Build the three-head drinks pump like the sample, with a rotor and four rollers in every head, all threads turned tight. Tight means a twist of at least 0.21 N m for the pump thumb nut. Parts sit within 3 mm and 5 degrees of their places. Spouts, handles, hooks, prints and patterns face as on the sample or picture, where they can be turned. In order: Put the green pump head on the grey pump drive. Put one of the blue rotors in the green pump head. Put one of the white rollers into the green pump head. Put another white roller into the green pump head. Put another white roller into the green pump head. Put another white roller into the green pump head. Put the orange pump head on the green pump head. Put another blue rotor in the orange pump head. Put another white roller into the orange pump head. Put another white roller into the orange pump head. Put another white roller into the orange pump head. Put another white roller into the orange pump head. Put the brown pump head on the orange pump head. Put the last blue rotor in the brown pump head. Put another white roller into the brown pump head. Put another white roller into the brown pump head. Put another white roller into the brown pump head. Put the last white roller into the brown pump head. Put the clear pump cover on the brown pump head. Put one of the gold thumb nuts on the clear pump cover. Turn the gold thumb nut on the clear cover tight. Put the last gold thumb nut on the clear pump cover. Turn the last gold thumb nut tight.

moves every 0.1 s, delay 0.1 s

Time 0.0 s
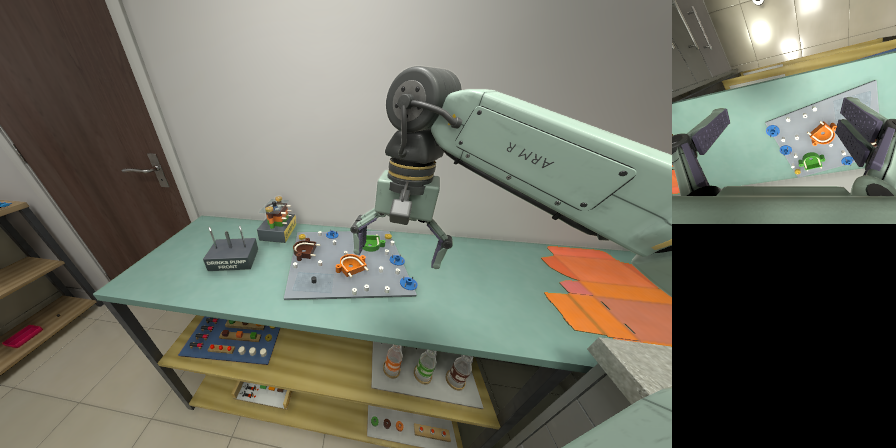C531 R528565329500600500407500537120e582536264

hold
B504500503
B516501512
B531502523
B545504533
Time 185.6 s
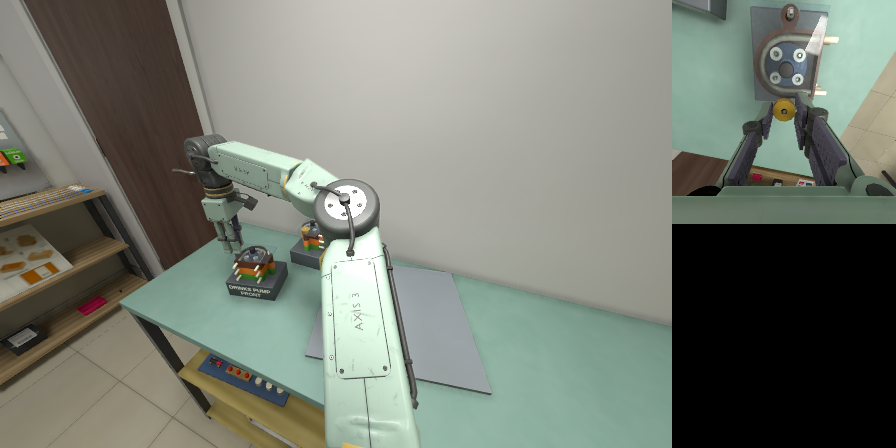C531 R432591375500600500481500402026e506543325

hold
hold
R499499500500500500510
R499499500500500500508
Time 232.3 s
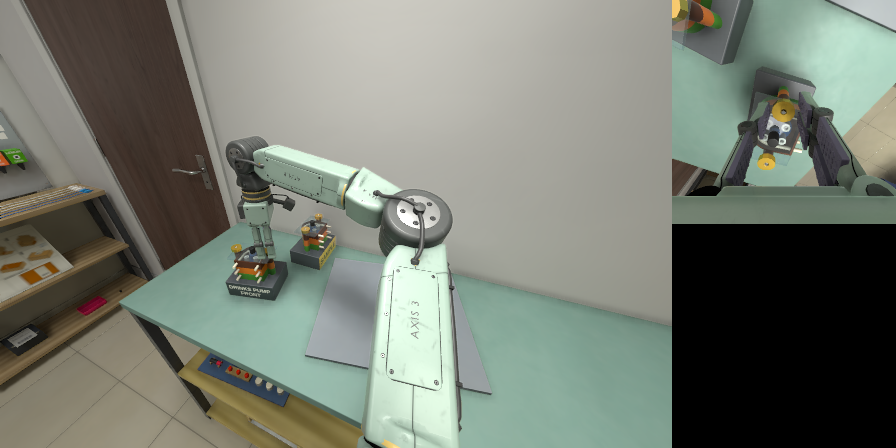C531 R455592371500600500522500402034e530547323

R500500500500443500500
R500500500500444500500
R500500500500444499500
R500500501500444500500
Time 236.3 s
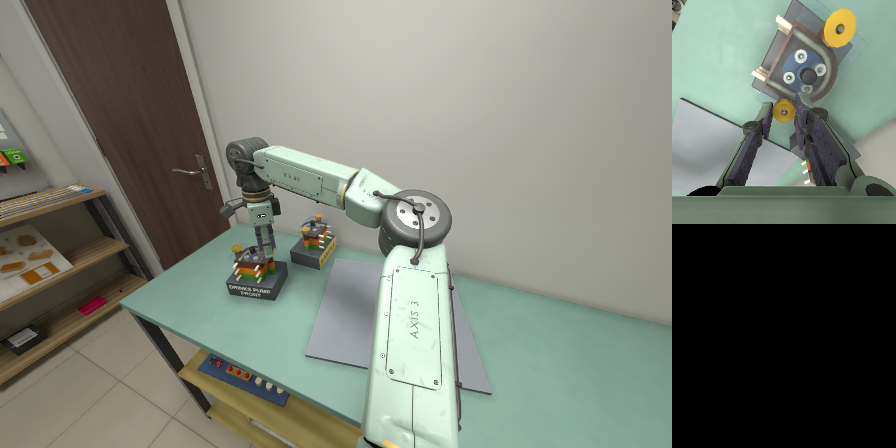C531 R455592371500600500474500596026e530547323

R501500500500556500500
R501500500500556500500e500499500
R501500500500556500500e500502501
R501500500500557500500
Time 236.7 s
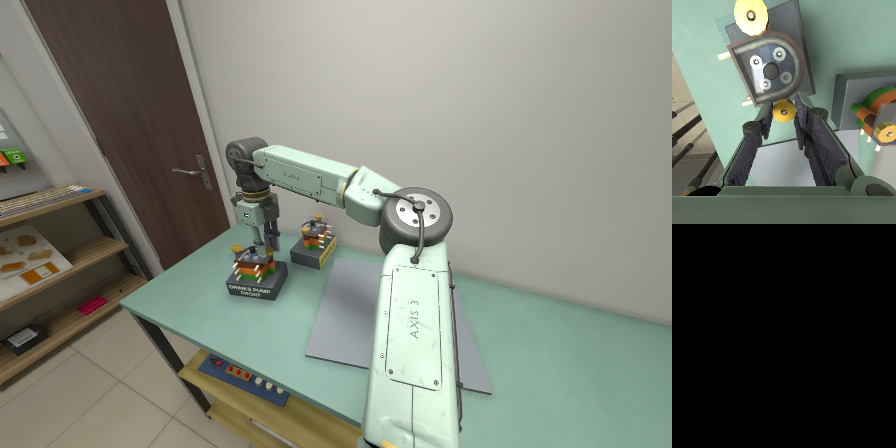C531 R455592371500600500554500584026e530546323

R501500500499556500500e500503501
R501500499499556500500
R501500499500556500500e500500500
R500500499500556500500e501503501
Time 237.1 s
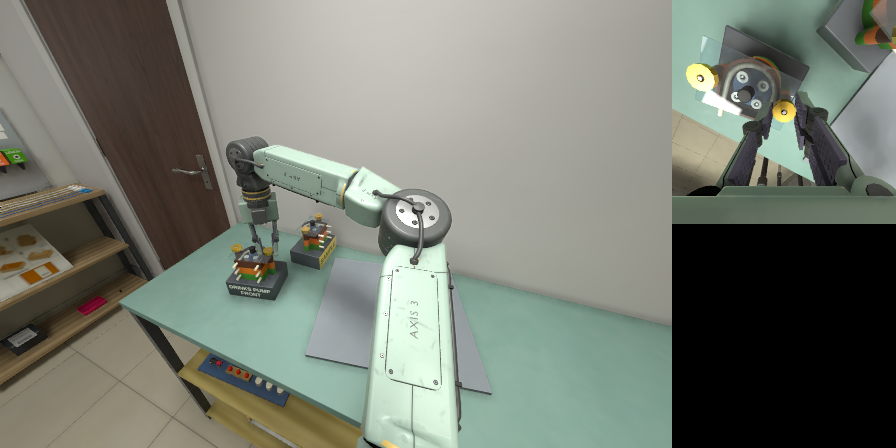C531 R455592371500600500599500516026e530546323

R500500499500558500500
R500499499499557500500e500500500
R500499499499556500500e500503501
R500500499500539500500
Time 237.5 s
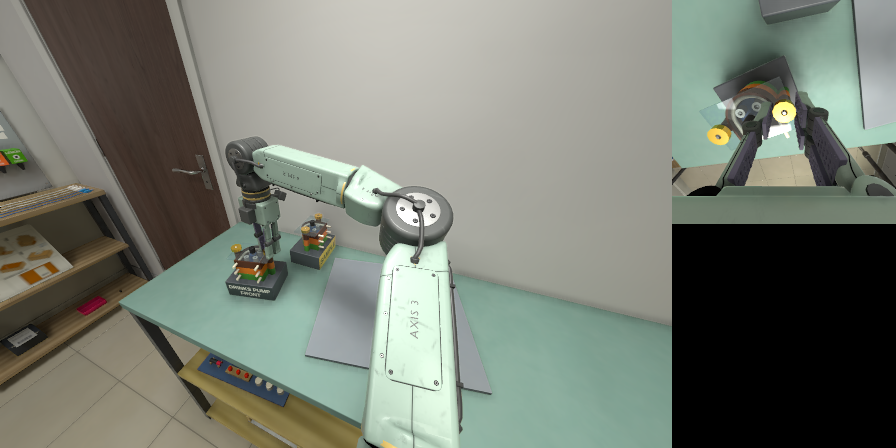C531 R455592371500600500579500439027e530546323

R501500500500516500500
hold
hold
hold
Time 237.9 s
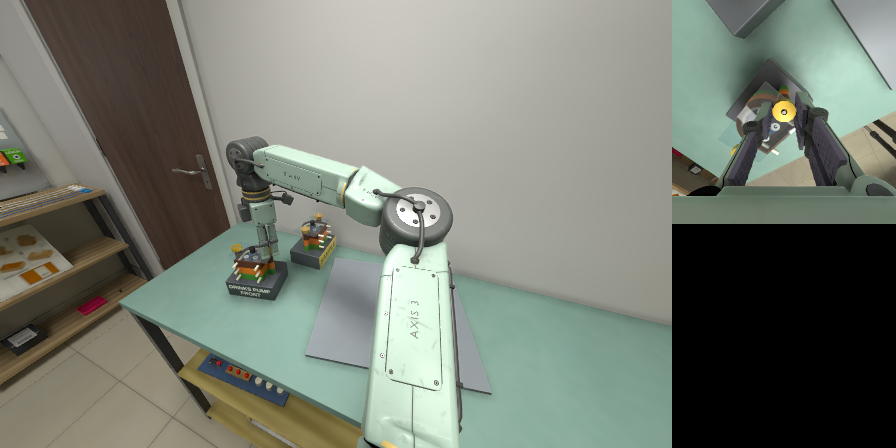C531 R455592371500600500553500415026e530546323

R500500500500523500500e500503502
R500500500500547500500e500503502
R499500499500557500500
R500500500500552500500
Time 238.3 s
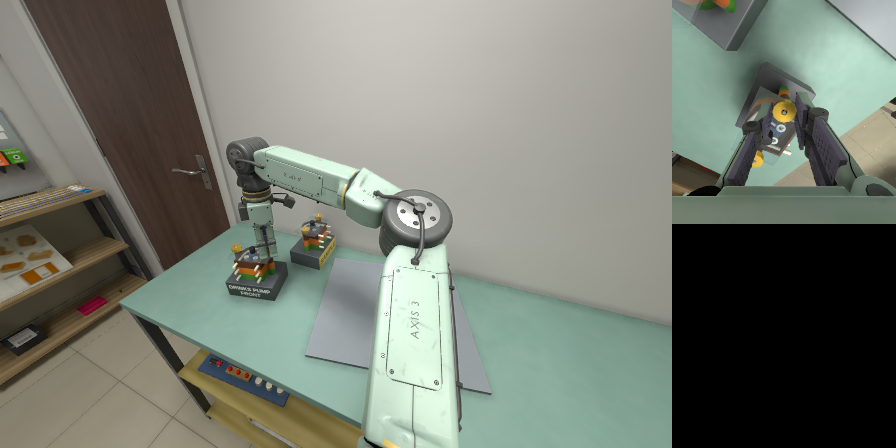C531 R455592371500600500522500403027e530547323

R500500500500533500500
hold
R500499500500503500500
hold
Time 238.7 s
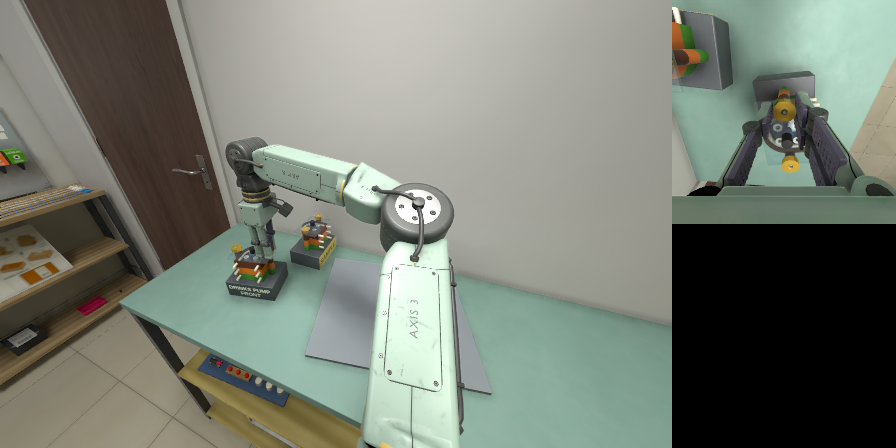C531 R455592371500600500473500404026e530544322

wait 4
R500498500
hold
hold
R500498500500500500510
R500498500500500500508
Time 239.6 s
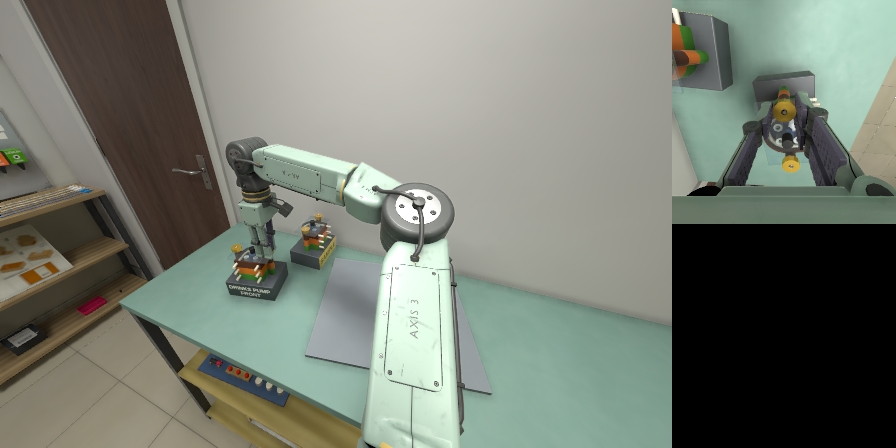C531 R455592371500600500472500404026e530543322

hold
hold
R500494500
R500481499500499500500
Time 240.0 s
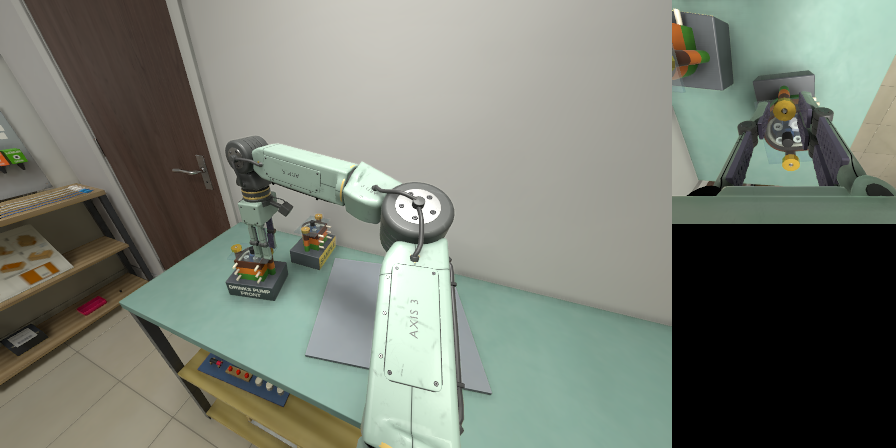C531 R455591371500600500472500404034e529543322

R502472493500494500536
R506471484500488500500
R510474476500485500500
R513476471500483500500
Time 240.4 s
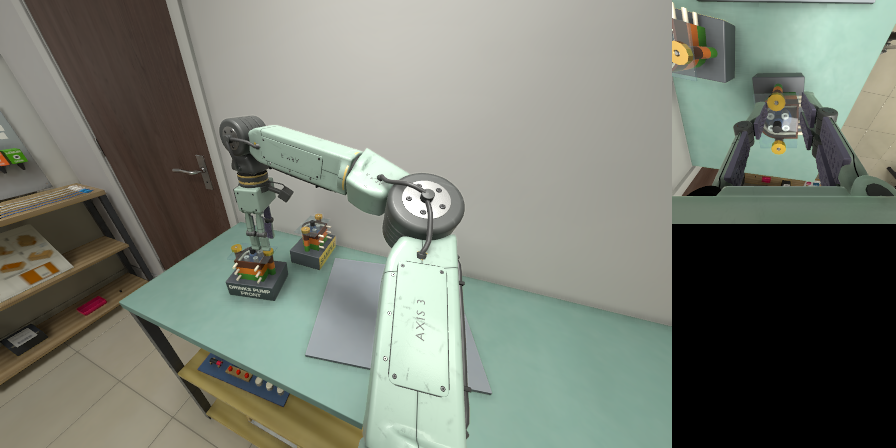C531 R457580366500600501484501401044e530539319

R512482472499484500500
R509492478499488500500e514501495
R506499486499492500500
R503501494
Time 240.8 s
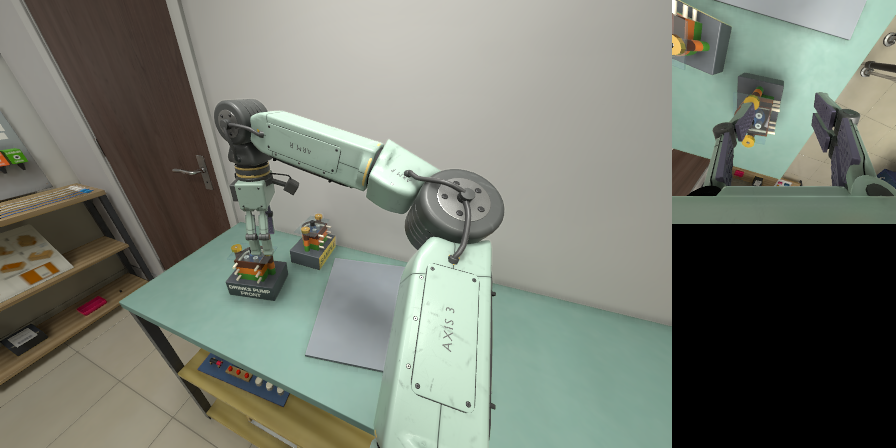C531 R461574356499600501505501400070e538536315

hold
hold
hold
hold
hold
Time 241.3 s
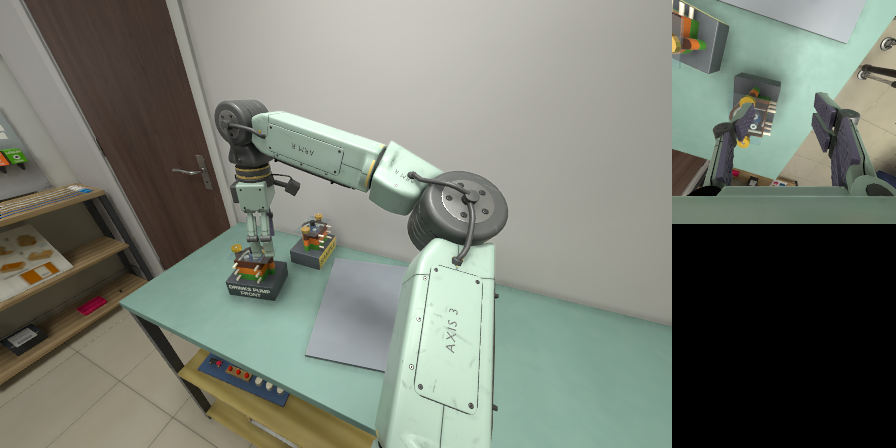C531 R461574355500600500507500400070e539537315

R500501500
hold
hold
hold
hold
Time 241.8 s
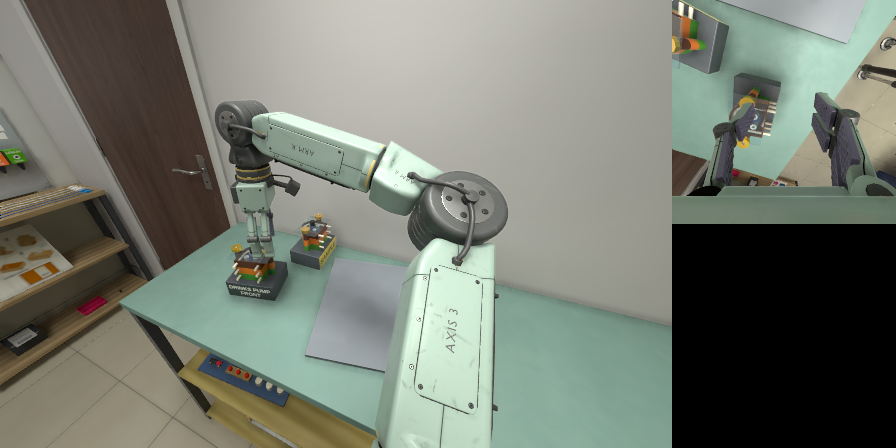C531 R461574355500600500507500400070e539537315

hold
hold
hold
hold
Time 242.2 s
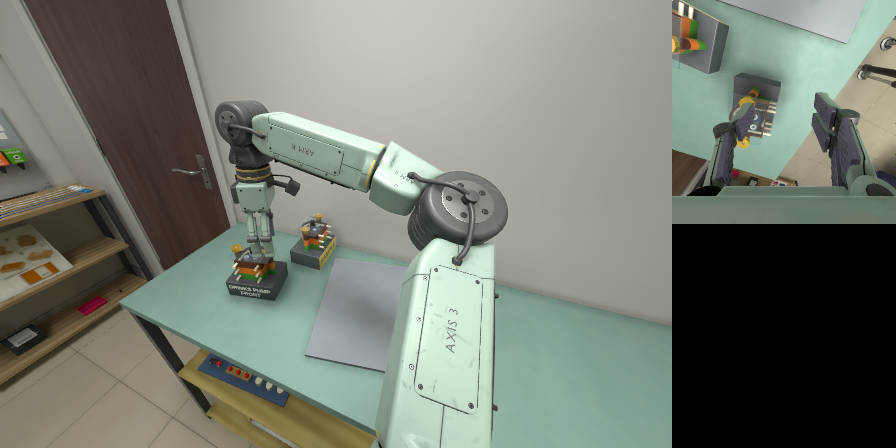C531 R461574355500600500507500400070e539537315

hold
hold
hold
hold
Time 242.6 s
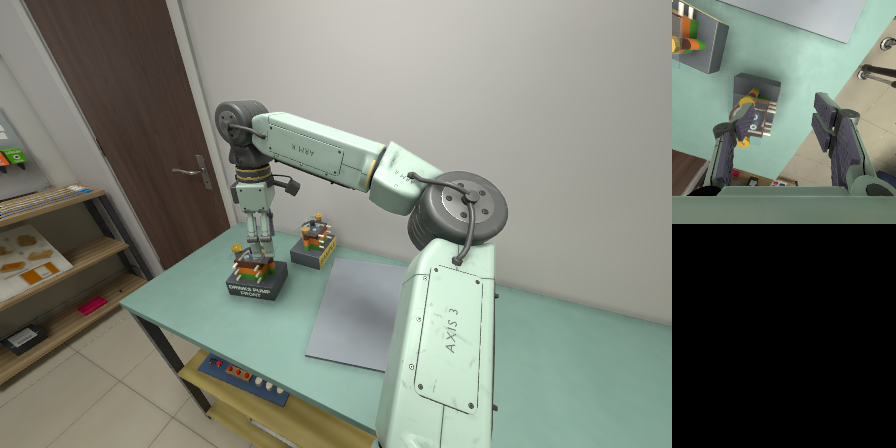C531 R461574355500600500507500400070e539537315

done
